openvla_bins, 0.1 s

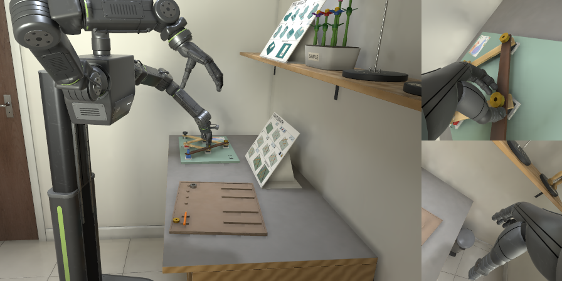R -27 -146 895, -3 95 30, 99 6 -8, 81, tips 13 -10 103, 18 89 104, 3 90 105, -11 90 102, -24 88 86. L -15 23 1895, -2 95 30, -19 29 -94, 31, tips 13 -17 104, 20 -61 105, 5 -61 105, -8 -34 52, -18 -33 48. Base. Camera 657, 3 -95 -30

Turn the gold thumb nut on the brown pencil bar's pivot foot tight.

128 128 128 128 128 128 255 128 128 128 128 128 128 128 128 128 128 128 128 128 128 128 128 129 128 129 106 121 100 128 128 128 128 128 128 128 128 128 128 128 129 128 128 128 128 128 128
